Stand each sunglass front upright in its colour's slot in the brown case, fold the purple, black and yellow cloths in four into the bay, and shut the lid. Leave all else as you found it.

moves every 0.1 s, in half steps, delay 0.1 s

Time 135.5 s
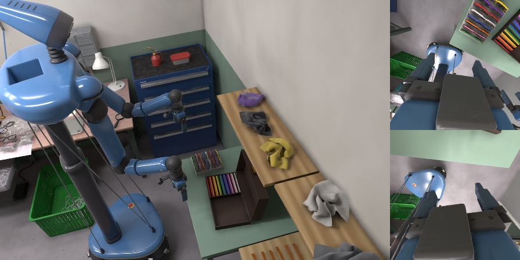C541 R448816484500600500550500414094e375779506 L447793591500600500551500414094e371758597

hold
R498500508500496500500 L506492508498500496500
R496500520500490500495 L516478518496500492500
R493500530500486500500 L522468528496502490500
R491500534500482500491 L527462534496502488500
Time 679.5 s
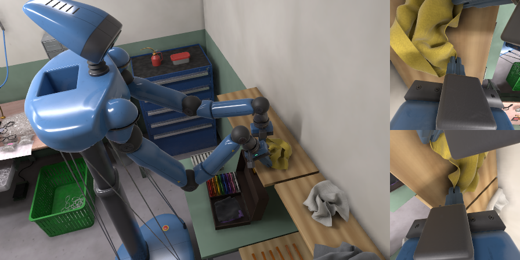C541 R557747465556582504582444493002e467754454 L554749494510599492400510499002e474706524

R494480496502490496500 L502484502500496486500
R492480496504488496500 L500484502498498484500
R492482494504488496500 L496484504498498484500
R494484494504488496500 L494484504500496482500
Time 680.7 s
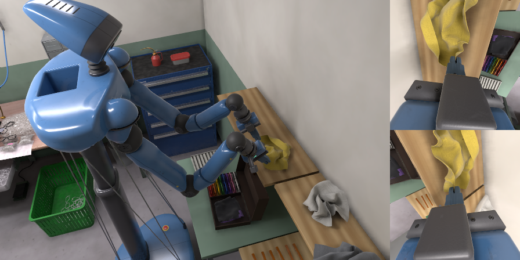C541 R553737461559576527577437511002e468754446 L548739499549587493413548487002e459734526

R492488494502488496500 L478484512498494484500
R492488494502490496500 L478484512498494486500
R494490494502490496500 L478486512498494486500
R494490496502490496500 L480488510498496488500
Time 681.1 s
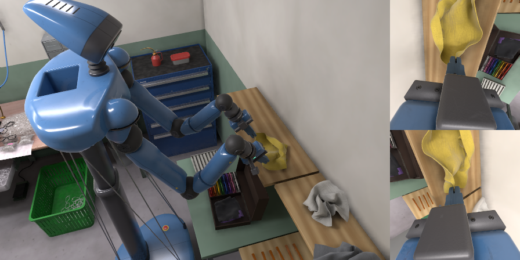C541 R551735460559574533574434516002e468754444 L543736502559580494420558482002e453741527

R494492496502492496500 L482490510498496490500
L490494506500498494500
hold
R500500500 L500500500
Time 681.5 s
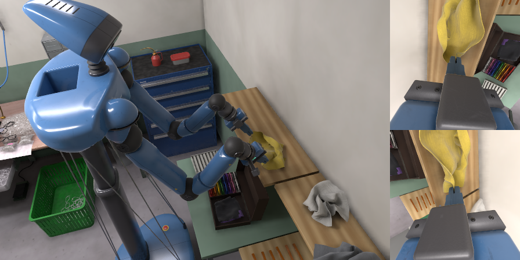C541 R550733460559573536572433518002e468754443 L541734503563577494423561481002e450744528

hold
hold
hold
R490498500500500498500 L488500502500500496500
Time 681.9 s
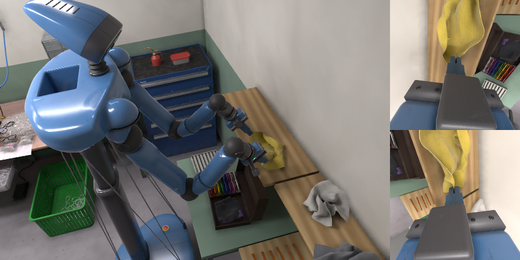C541 R551734460559573536572433518002e468754443 L541734503563577494423561481002e450744528

R480500500500500496500 L476500504502500494500
R472502500502500496500 L470502505502500494500
R470502501502500496500 L468502507502500494500
R470504501500500496500 L466504507502500494500
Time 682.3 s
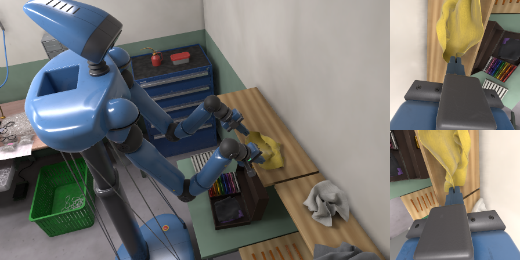C541 R545734460561571536570431518002e463757443 L535735504567574495426565482002e445748529

R470506501 L464506509502500494500
R468510503502498498500 L464508511500500494500
R464512505 L462510511500500494500
R462512507 L460512513
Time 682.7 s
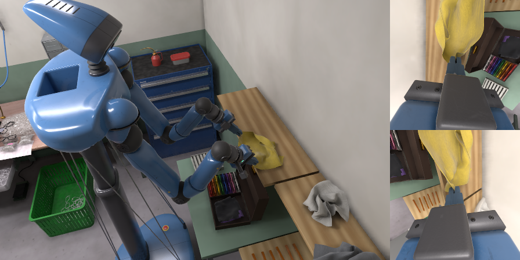C541 R538736460562569537569429517002e456761443 L527737506570571495429568482002e437754531

R460514509 L458514515502500498500
R460516511 L458516515
R462518511500500502500 L458518517
R462522513498500504500 L458522519498500502500
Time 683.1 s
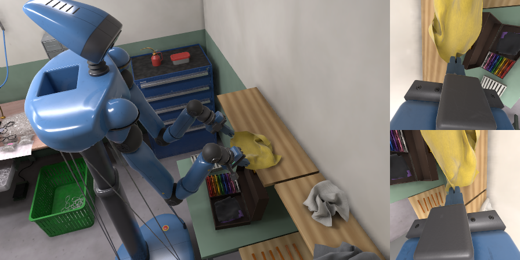C541 R530739462562569537569429517002e450763444 L519740509571571496430569483002e431758533

R460526515498500506500 L458524519498500504500
R460528517498500508500 L458526521498500506500
R460528517498498508500 L460530523498500508500
R462530519498498510500 L460532523498500510500
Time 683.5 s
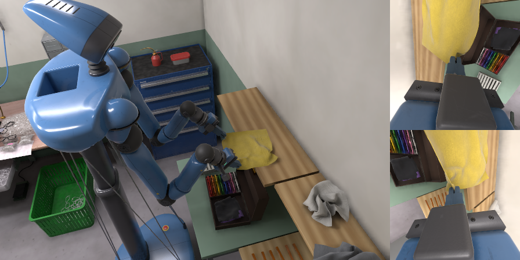C541 R521746466558573536573434519002e439767446 L509746514568573494427566482002e421763538

R462532521498500512500 L460532523498500510500
R462534521498500512500 L462532523496500510500
R460534521498498512500 L462534525496500512500
R460534523498498512500 L460534525496500512500
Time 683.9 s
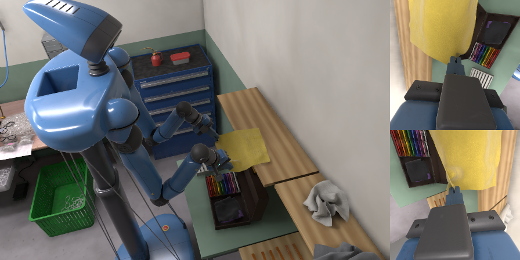C541 R512753470551579535578441520002e431768447 L500754519562578492422559480002e413766543

R460532521496500512500 L458534523496500512500
R460532521496500512500 L460534523498500512500
R460532521498500512500 L460532523498500512500
R460532521498498512500 L460532523496500512500
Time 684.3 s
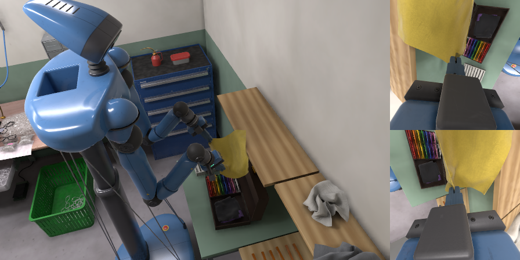C541 R503761475543584533583448521002e423769447 L491761524554583491417552479002e405768547

R460532521498498512500 L460532521496500512500
R460532521498500512500 L460532521496500512500
R462530519498500512500 L462530521496502512500
R462530519498500512500 L462530521498500510500
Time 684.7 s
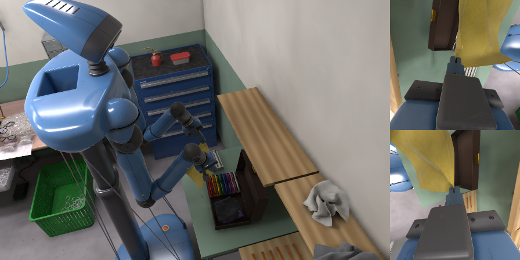C541 R496767479537587532587455522002e417769447 L483767529548587488413544478002e398769550

R462530519498500512500 L462528519498500510500
R464528517498498510500 L464528517496500510500
R466526517498498510500 L466526519496500510500
R468524517498500510500 L466526517498500510500
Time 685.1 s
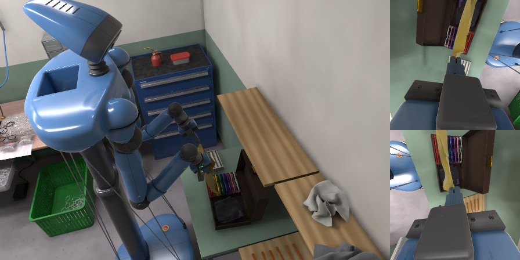C541 R488774483529590531590463523002e411769444 L475774533541590486410537477002e389769552

R468524517498500510500 L468524517498500510500
R470522515498500508500 L470524515498500510500
R472522512498500508500 L472522514498500508500
R474520512500500508500 L474520512498500506500
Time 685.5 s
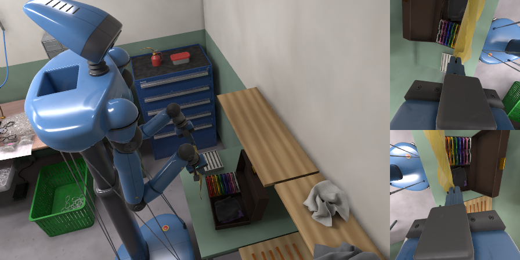C541 R481779486523593529592469523002e407768442 L468779536534593484408530477002e382769552

R474518512500500508500 L476518512498500506500
R476516510498498508500 L478516512498500506500
R480514508 L480514508498500506500
R490508506500500504500 L490508504
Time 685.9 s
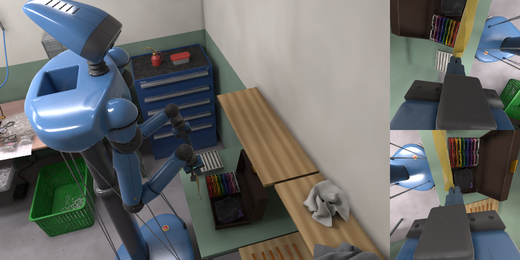C541 R475783489518594529594475524002e404768440 L463783539530594482406525476002e377768552

R496502502 L496502502
hold
hold
hold
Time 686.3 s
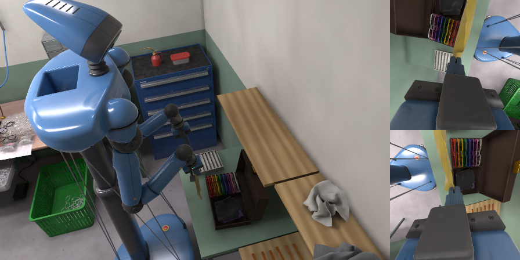C541 R475784489517594529594476524002e404768439 L462784539529594482406525476002e375768552

hold
R500498500
hold
hold
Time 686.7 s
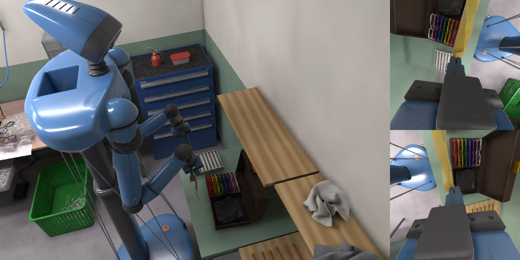C541 R475784489517594529594476524002e404768439 L462784539529594482406525476002e375768552

hold
hold
hold
hold
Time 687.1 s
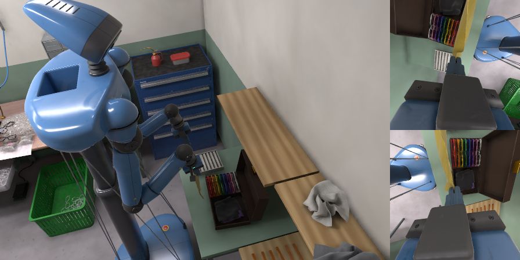C541 R475784489517594529594476524002e404768439 L462784539529594482406525476002e375768552

hold
hold
hold
hold
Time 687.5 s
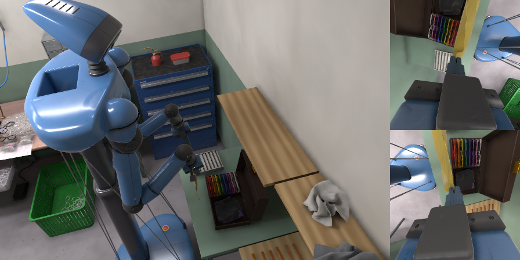C541 R475784489517594529594476524002e404768439 L462784539529594482406525476002e375768552

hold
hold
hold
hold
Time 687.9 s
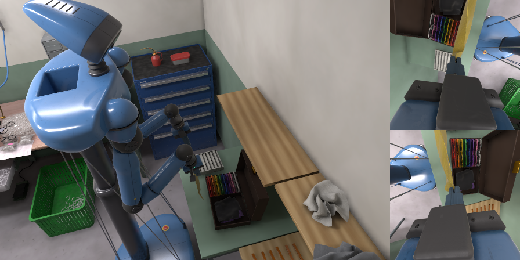C541 R475784489517594529594476524002e404768439 L462784539529594482406525476002e375768552

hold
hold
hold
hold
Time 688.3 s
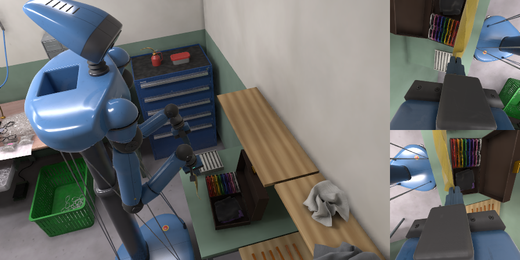C541 R475784489517594529594476524002e404768439 L462784539529594482406525476002e375768552

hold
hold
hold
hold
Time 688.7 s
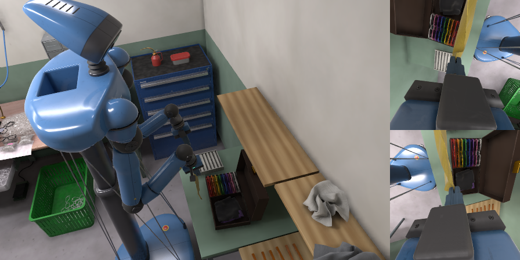C541 R475784489517594529594476524002e404768439 L462784539529594482406525476002e375768552

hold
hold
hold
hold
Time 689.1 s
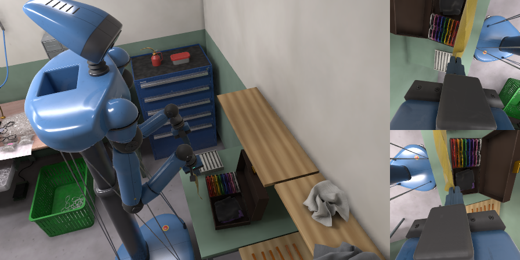C541 R475784489517594529594476524002e404768439 L462784539529594482406525476002e375768552

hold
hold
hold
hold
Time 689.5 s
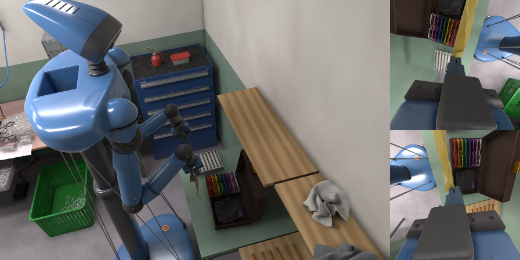C541 R475784489517594529594476524002e404768439 L462784539529594482406525476002e375768552

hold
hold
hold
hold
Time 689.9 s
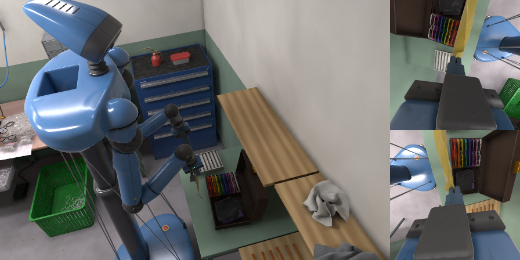C541 R475784489517594529594476524002e404768439 L462784539529594482406525476002e375768552

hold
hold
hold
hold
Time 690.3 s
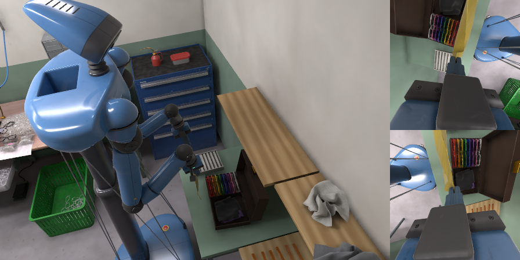C541 R475784489517594529594476524002e404768439 L462784539529594482406525476002e375768552

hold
R492502498 L492504498498502500500
R484506496498502500500 L482506498
R476508496496502500500 L476508496496500500500
R472510496496500500500 L472510494494500500500
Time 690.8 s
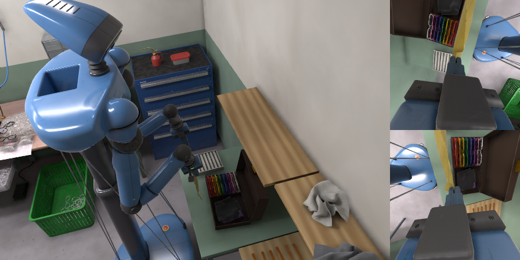C541 R472785489517595527594476523002e401767437 L459785539529594480406524476002e371767552

R470512495496500500500 L470510497494502500500
R468512495496500500500 L468512497496502500500
R466514495496502500500 L466514495494502500500
R466516493496502502500 L464516495494502500500
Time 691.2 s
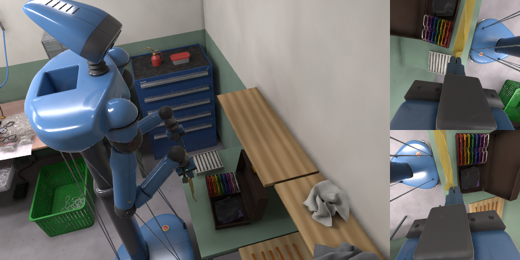C541 R464788488518595524594477523002e396765430 L452788538528593476405523477002e361764551

R464518493494500502500 L464518495494500500500
R464520493494500500500 L464520495492500500500
R464520493494502500500 L462520495492502500500
R464522493494502500500 L464522495492502500500
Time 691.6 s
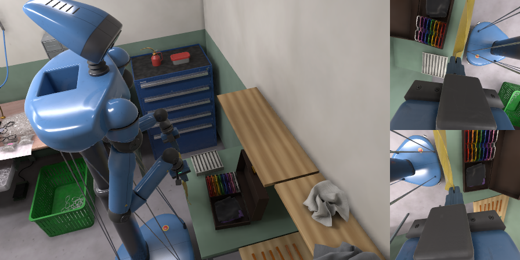C541 R456792486517597520595478524002e392762422 L444793537528591470405522476002e350759548

R466528495494500500500 L466526495492502498500
R470532495494500500500 L470532495492502498500
R478534494496502500500 L478536496494502500500
R484538496496502500500 L486538498494502500500
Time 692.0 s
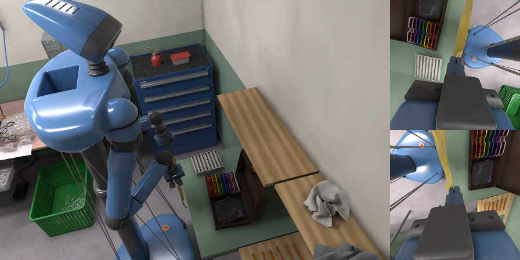C541 R450799485518597515595479524002e393759413 L437800535528589465405521476002e342754543

R490538498496500500500 L490538500494500498500
R494538498496500500500 L494538500496500498500
R498538498 L496538500
R498536498498500500500 L498536500498500500500
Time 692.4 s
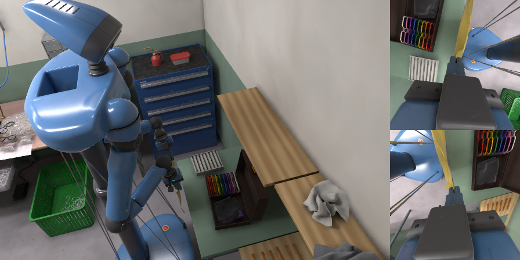C541 R448808484518598513595479524002e394758410 L436808535529588462405521476002e341753539

R498532500 L500532500
R500528500 L500528500498500500500
R502524500 L500524500
R502522500 L502522502
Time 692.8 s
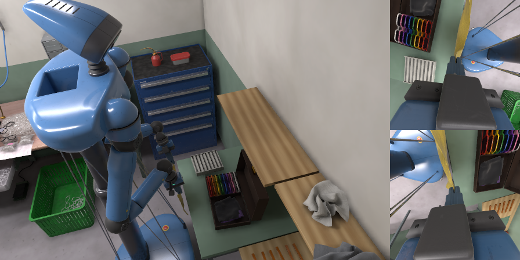C541 R448814484518598512595479524002e394758410 L435814535529587460405521476002e342753538

R508516502 L510516504
R516510504500500498500 L516510504500500498500
R522508506 L522510506
R526508508 L524510508
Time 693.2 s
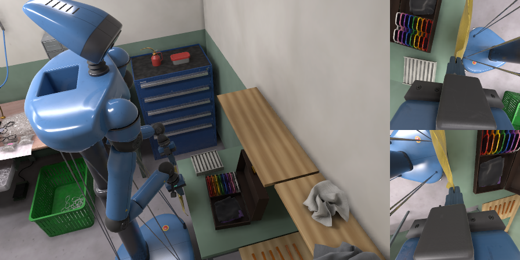C541 R452818485519597512595478524002e394759413 L439818536530587460405522476002e345755539

R528512508500502498500 L528510508502500498500
R530512507 L530512507
R532512507500500498500 L532514507
R534514507 L534516507500500498500
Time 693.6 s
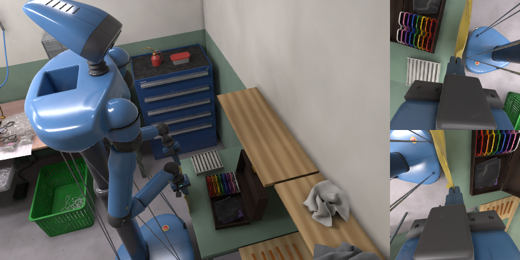C541 R457820486520597512595477523002e394761418 L444820537531587461406523476002e349758540

R534516509500500498500 L534516509
R536516509 L536514509500500498500
R538516509500500498500 L538516509
R538516509502500498500 L538516509502500498500
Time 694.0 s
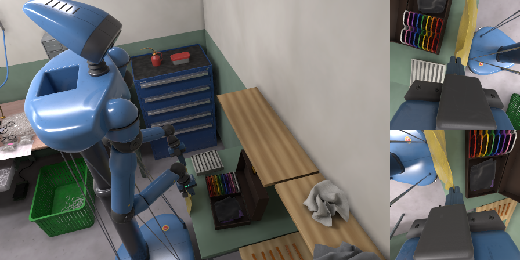C541 R465824488521597512594476523002e396764424 L452824539532586461406524476002e356762542

R536516509502500498500 L536516509
R536516509500500498500 L536516509500500498500
R536516509500500498500 L538516509
R536516509500500498500 L536516509502500498500
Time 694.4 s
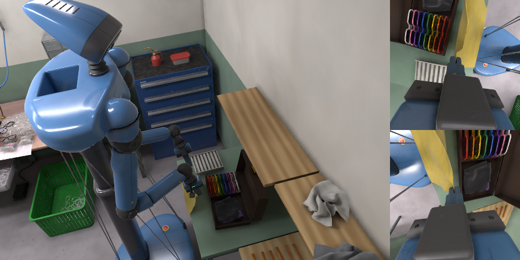C541 R474828491523597513594475523002e399766431 L461828542533586461406525477002e364765544

R536516507500500498500 L534516509502500498500
R534516507500500498500 L534516509
R532514507 L532514509500500498500
R530514507500500498500 L530514507
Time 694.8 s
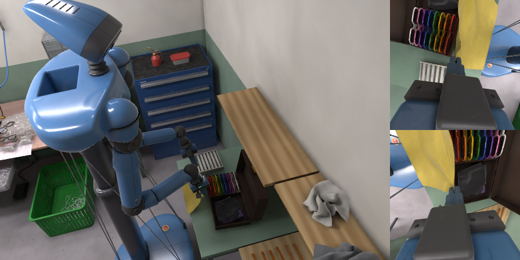C541 R483832493524596513594474523002e405768437 L470832544534586462406527477002e374767547

R526512508 L528512506
R524510506 L526510506
R522510504 L520510506
R518508506 L518508506500500498500
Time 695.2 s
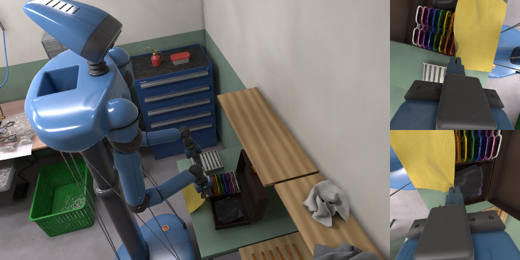C541 R488834494525596513593473523002e408768440 L475835545534586461406527477002e378768548

R510504504500500498500
L502500500
hold
hold
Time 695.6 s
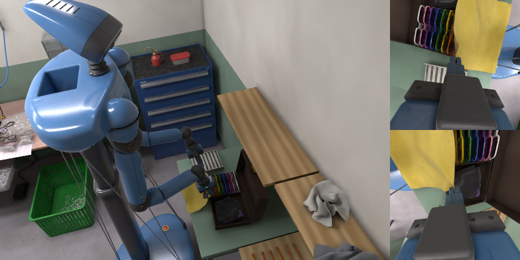C541 R490835495525596513593472523002e410769441 L477835546535585461407528477002e380769548

L500500500
hold
hold
hold
hold
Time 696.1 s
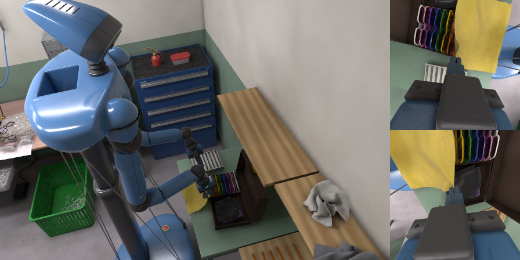C541 R490835494525596513593472523002e410769441 L477836546535585461407528477002e380769548

hold
R496504498502500500500 L496504500502500498500
R494508498502500498500 L494508500
R490510498502500496500 L490510500500500498500
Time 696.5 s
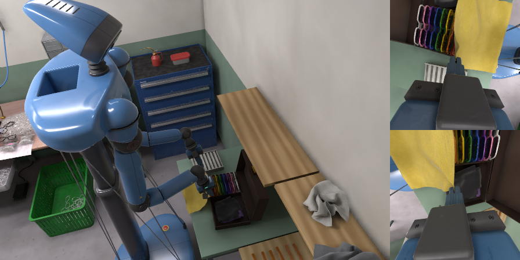C541 R489836494526596514593472523002e409769441 L476836546535585462407528477002e380768548

R488512498504498496500 L490512502500500496500
R488514498 L488514502502500494500
R486514496502500496500 L486514500
R484514496504500496500 L486514500502500496500
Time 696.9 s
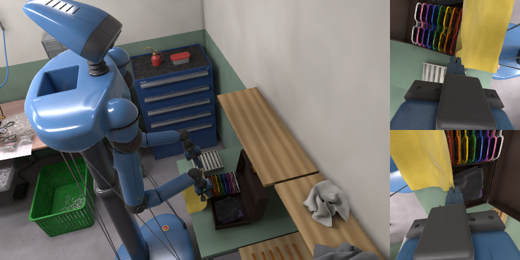C541 R486839494529594516592468523002e406768438 L473839546538585463408532477002e377768547

R484514496504500496500 L486514500502498494500
R484514494502500494500 L482516500502498494500
R480516494502498494500 L482514498502500494500
R478516496504498494500 L480514498502500494500
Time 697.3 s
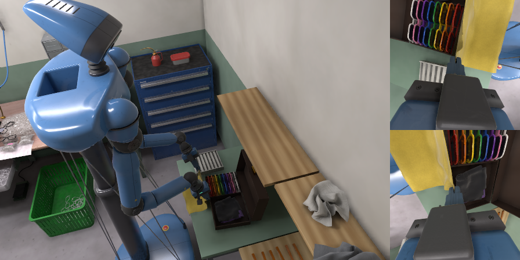C541 R482842493532593518590464523002e402767435 L470843546542583464410536477002e373767546

R476514494502500494500 L478516498500500494500
R478514494502500494500 L478514496500500494500
R476514494502500494500 L478514494502500494500
R476514494502500494500 L478516496502500494500
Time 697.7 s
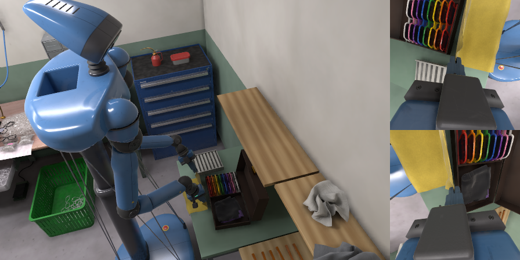C541 R478846492536591520589460522002e400766431 L466846545545582464411540478002e369766544

R476516494502500496500 L478516496502500494500
R478518496502500496500 L478516494502500496500
R476518494502500494500 L478518494502500496500
R476516494 L478518496502500494500
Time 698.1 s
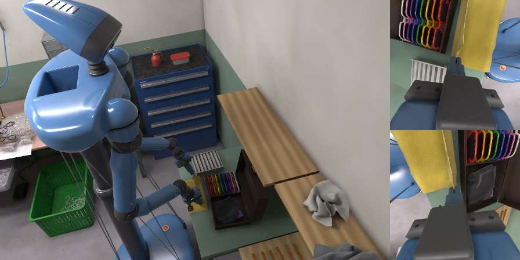C541 R473849491540590521587456522002e398765427 L461850544549580465413543478002e365765543

R478516494502500496500 L480516496
R478518494502500494500 L480518494500500496500
R480518494 L480518494502500494500
R480518496500500496500 L480518496
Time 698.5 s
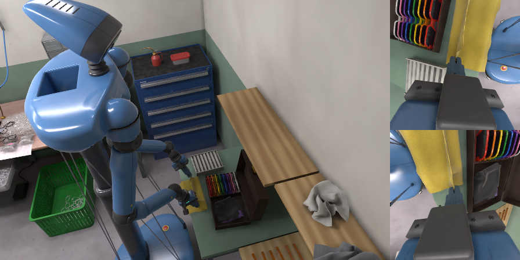C541 R467854489543588522585453521002e398763422 L456854543552578466415548479002e362764541

R480516496500500496500 L482516496502500496500
R482516496502498496500 L482516496
R482514494502500496500 L482516496500500496500
R484514494502500496500 L484514498500500496500
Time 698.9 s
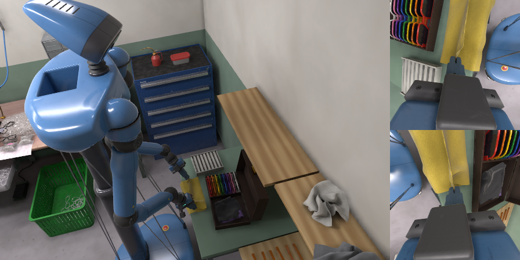C541 R463857488546586522584450521002e400763419 L452858542554577467416550479002e361763540

R484514496500500496500 L484514496502500496500
R486512496500500496500 L486512496
R488512496 L488512496500500498500
R488512498 L490510498
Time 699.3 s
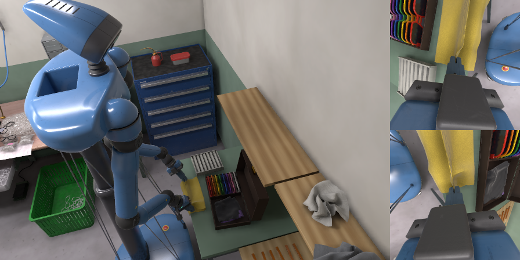C541 R460860487548585523583448521002e403763417 L448861541556576467417552479002e360763539

R490508498500500498500 L492508498500500498500
R494504498 L494504500
hold
L500500500
